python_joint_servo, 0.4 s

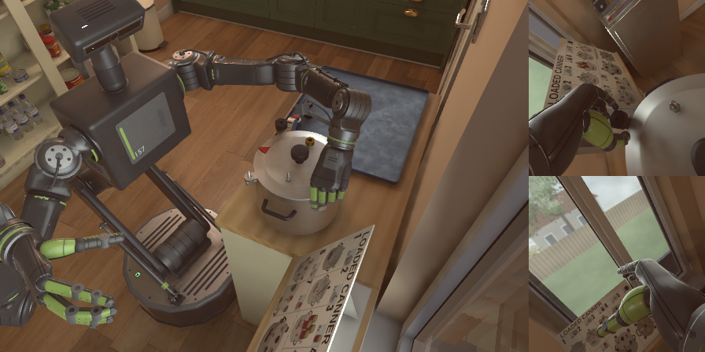R joints 48 56 13 121 59 -78 88, 477 -342 412, 69 68 -25, 72 -66 20, 96, tips 15 -12 123, 21 106 124, 4 106 125, -13 107 122, -28 104 102. L joints 96 25 -73 60 109 -82 -41, 581 87 190, 0 0 -100, -20 98 0, 29, tips 15 -16 124, 15 -77 125, 6 -44 74, -10 -40 66, -21 -39 60. Torso joints 299. Base. Camera 815 -396 898, -41 50 -77, 80 60 -4
right.servo_j([0.836, 0.970, 0.224, 2.103, 1.038, -1.363, 1.538])
right.gripper.move(0.096)
right.move_thumb(0.015, -0.012, 0.123)
right.move_index(0.021, 0.106, 0.124)
right.move_middle(0.004, 0.106, 0.125)
right.move_ring(-0.013, 0.107, 0.122)
right.move_little(-0.028, 0.104, 0.102)
left.servo_j([1.668, 0.433, -1.272, 1.042, 1.905, -1.424, -0.721])
left.gripper.move(0.029)
left.move_thumb(0.015, -0.016, 0.124)
left.move_index(0.015, -0.077, 0.125)
left.move_middle(0.006, -0.044, 0.074)
left.move_ring(-0.010, -0.040, 0.066)
left.move_little(-0.021, -0.039, 0.060)
torso.move(0.299)
base.move(0.000, 0.000, 0.000)

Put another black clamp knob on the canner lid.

right.servo_j([0.836, 0.970, 0.225, 2.104, 1.039, -1.364, 1.538])
left.servo_j([1.683, 0.425, -1.266, 1.024, 1.909, -1.443, -0.723])
left.move_thumb(0.016, -0.016, 0.124)
left.move_ring(-0.010, -0.041, 0.066)
